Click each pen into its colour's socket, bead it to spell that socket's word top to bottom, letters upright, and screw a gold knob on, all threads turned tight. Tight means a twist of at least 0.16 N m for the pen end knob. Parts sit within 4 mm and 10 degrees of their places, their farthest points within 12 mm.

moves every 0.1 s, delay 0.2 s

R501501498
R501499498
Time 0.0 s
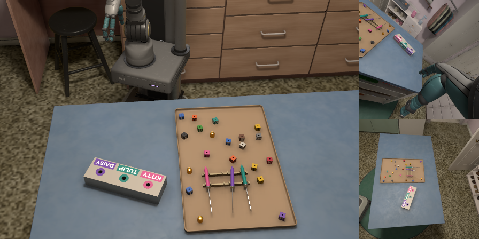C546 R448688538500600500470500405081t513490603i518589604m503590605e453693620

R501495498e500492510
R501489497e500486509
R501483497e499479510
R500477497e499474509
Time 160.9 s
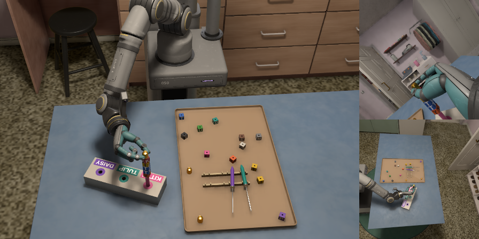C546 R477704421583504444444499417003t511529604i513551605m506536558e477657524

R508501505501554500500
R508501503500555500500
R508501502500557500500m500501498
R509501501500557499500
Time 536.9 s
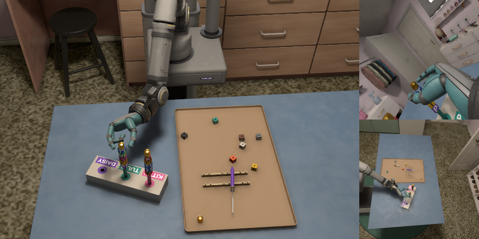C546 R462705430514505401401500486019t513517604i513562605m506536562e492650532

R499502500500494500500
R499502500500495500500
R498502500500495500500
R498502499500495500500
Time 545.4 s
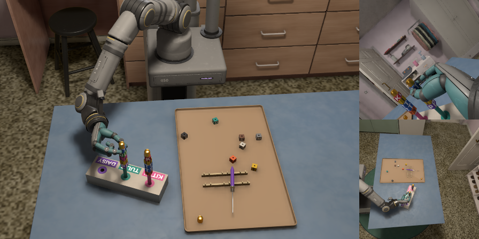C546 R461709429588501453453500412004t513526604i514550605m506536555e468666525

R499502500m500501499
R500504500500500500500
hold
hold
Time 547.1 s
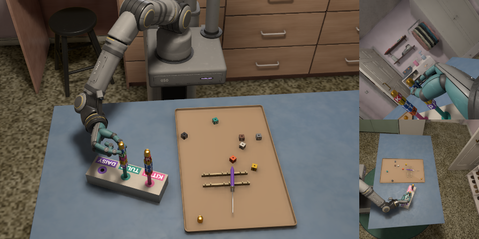C546 R461708429588500453453500412003t513528604i513549605m506537553e468666525

hold
hold
R500504499
R500505499
R500506499
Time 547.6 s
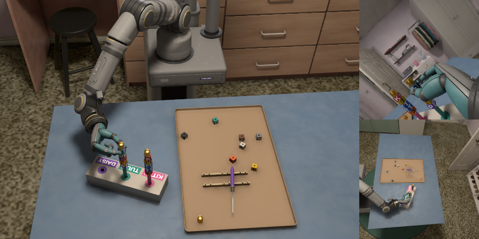C546 R461709429588500453453500412003t513528604i513549605m506537553e467666525

R500505500
hold
hold
hold
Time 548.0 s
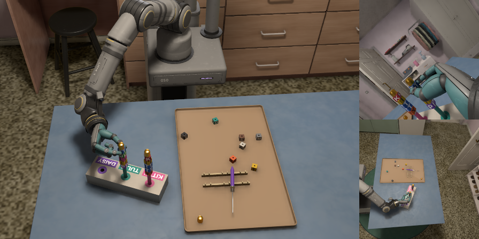C546 R461709429589500453453500411003t515528604i514549605m506537553e467667524

R500506499
R500507499
hold
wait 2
R499508500
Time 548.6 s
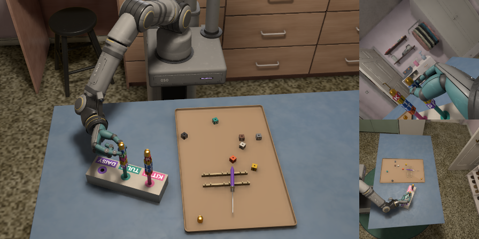C546 R461710429589500453453500411003t516528604i514549605m506537553e467667524

R499509500
Rt500532483i507466479
R500508499
hold
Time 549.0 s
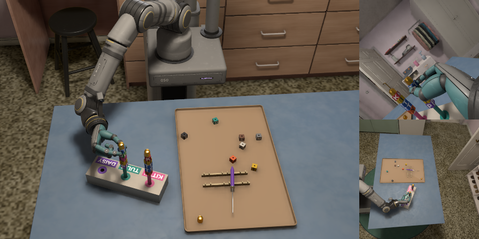C546 R461710429589500454454499411003t517528604i514549605m506537553e467668524

hold
R500509499
R499510499
R499511499
hold
R500506500
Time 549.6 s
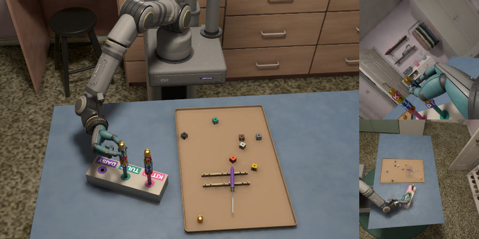C546 R461711429589500454454500411001t517529604i514548605m506537553e467668524

Rt498532483
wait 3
R499508499
R499509499
R499510499t497533482i507467478
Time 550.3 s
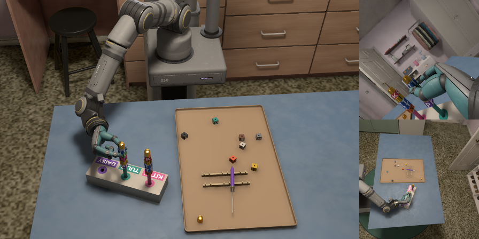C546 R461711429589500454454500411002t517528604i514549605m506537553e467668524

hold
hold
R500511499
R500512499
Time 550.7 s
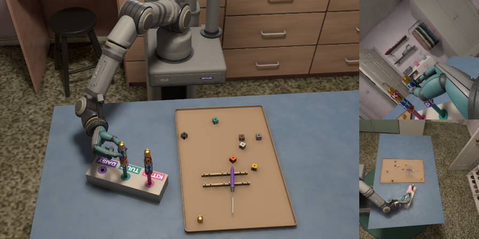C546 R461711429589499454454499411003t517528604i514549605m506537553e467669524

Rt501533482i507467479
hold
R499504500
hold
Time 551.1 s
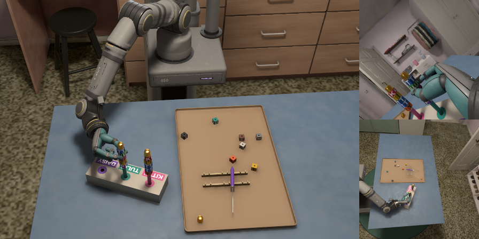C546 R461713428589500454454500411003t513528604i514549605m506537553e467669523

hold
R500503500t505531485i506470482
R500502500t502515495i502485494
Rt499500500i500501500
Rt500499500
R500497500501500501500t500499500i500501500
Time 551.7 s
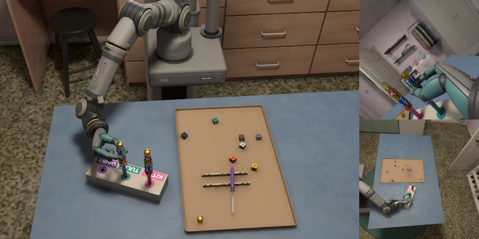C546 R461713429589500454454500411004t513527604i513549605m506537553e467669523

R500490500501500502500t500499499i500501499
R500484501501500502500t500497499i500503499
R500482501501500503500t500491500i500510500m500500502e509484505
R500482501501500503500i500510500m500499506
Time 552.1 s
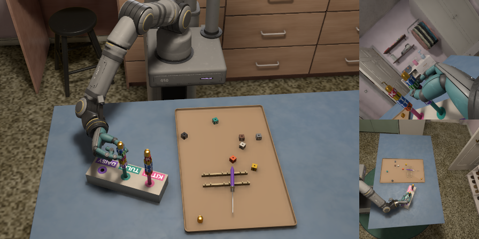C546 R461713429588501453453500412007t513525604i513552605m506537553e467668524

R500484501502500503500t499495500i499507500m500498506
R500488501t499499500m499500506
hold
hold
